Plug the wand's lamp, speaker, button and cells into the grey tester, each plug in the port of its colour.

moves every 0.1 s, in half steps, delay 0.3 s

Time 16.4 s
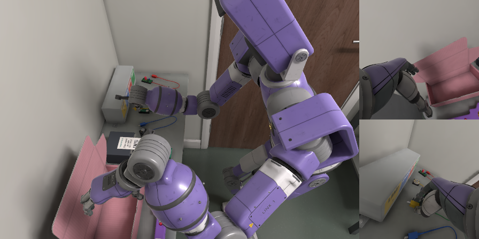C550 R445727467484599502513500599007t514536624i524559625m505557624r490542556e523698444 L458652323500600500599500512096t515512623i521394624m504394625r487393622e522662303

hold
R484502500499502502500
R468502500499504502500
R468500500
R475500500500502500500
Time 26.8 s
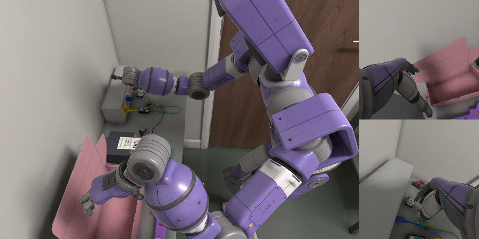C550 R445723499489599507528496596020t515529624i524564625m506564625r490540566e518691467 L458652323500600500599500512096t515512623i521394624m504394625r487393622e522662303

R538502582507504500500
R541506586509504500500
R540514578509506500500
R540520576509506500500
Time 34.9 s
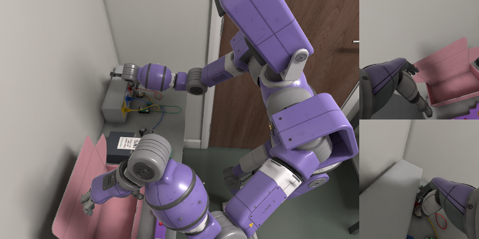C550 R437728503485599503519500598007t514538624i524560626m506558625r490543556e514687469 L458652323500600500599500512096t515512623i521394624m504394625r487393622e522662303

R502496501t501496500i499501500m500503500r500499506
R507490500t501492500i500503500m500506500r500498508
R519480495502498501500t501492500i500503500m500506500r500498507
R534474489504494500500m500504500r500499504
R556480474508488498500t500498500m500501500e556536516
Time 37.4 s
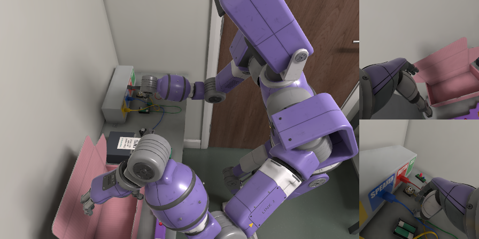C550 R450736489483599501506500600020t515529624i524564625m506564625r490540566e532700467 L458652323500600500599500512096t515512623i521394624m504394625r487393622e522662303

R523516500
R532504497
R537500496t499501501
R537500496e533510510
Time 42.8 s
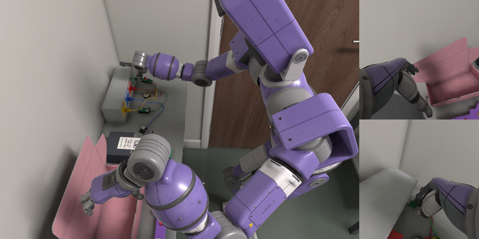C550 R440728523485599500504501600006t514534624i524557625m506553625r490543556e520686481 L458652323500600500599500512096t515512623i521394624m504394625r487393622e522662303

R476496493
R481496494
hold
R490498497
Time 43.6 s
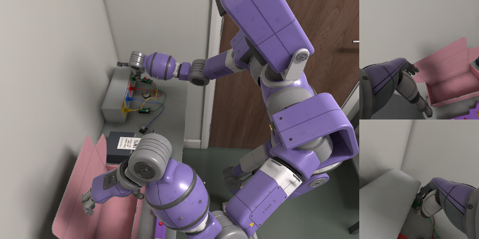C550 R438728523485599500504500600007t514534624i524558625m506553625r490543556e518685480 L458651323500600500599500512096t515512623i521394624m504394625r487393622e522662303

hold
Rt503518494i498492497m500492496
R498500499t502507497i499500499m500502498r500499504
R500496500t501495500i500509500m500513500r500500507
R503490499t500490500i501511500m500516500r500498509
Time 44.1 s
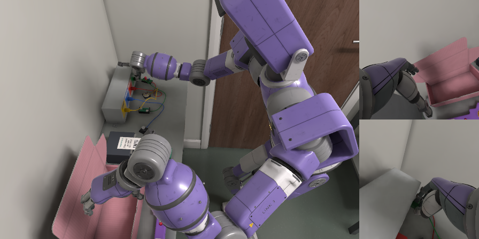C550 R438728523485599500504500600007t514534624i524558625m507553625r490543556e519685480 L458652323500600500599500512096t515512623i521394624m504394625r487393622e522662303

R509478500t500489500i500511500m500516501r500498507
R517470498t500492500i500506500m500508500
R529456494t500497500i499502500m500502500
R541448489e533512519
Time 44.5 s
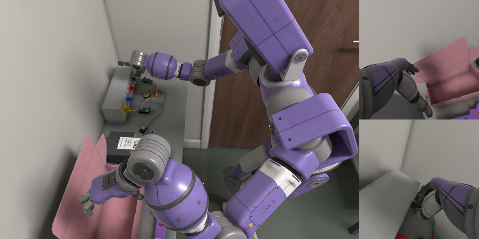C550 R439725523484599500504501600027t515526624i525568625m507568625r490541565e520686481 L458652323500600500599500512096t515512623i521394624m504394625r487393622e522662303

R552450481t500501500
R557456477
R550466480
R539474483
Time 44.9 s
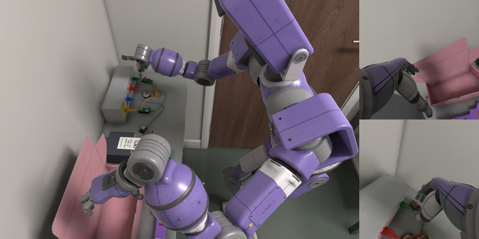C550 R447715520484599500504500600032t515523624i524570625m507570625r490540566e527689484 L458652323500600500599500512096t515512623i521394624m504394625r487393622e522662303

R521486491
hold
hold
R500500500
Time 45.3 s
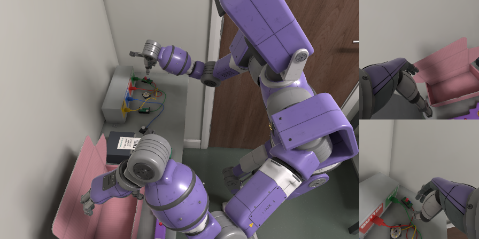C550 R456709517484599500503500600031t515524624i524570625m507570625r490540566e532692485 L458652323500600500599500512096t515512623i521394624m504394625r487393622e522662303

hold
hold
hold
hold
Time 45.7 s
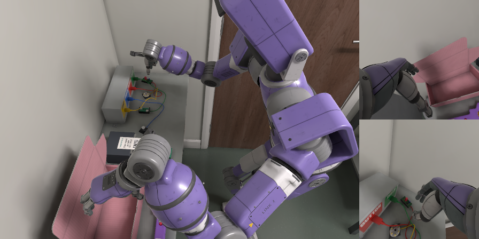C550 R456709517484599500503501600031t515524624i524570625m507570625r490540566e532691485 L458652323500600500599500512096t515512623i521394624m504394625r487393622e522662303

hold
hold
hold
hold
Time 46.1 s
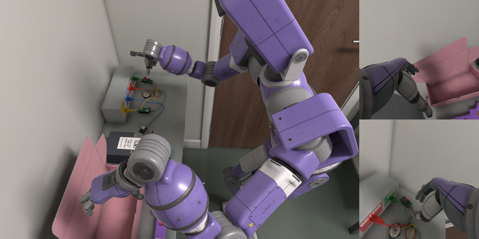C550 R456709517484599500503501600031t515524624i524570625m507570625r490540566e532691485 L458652323500600500599500512096t515512623i521394624m504394625r487393622e522662303

hold
hold
hold
hold
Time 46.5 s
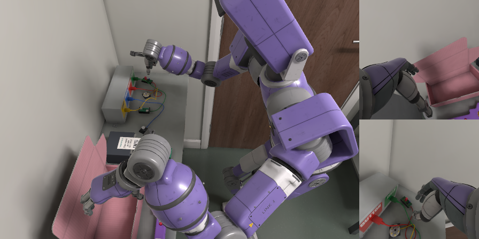C550 R456709517484599500503501600031t515524624i524570625m507570625r490540566e532691485 L458652323500600500599500512096t515512623i521394624m504394625r487393622e522662303

done
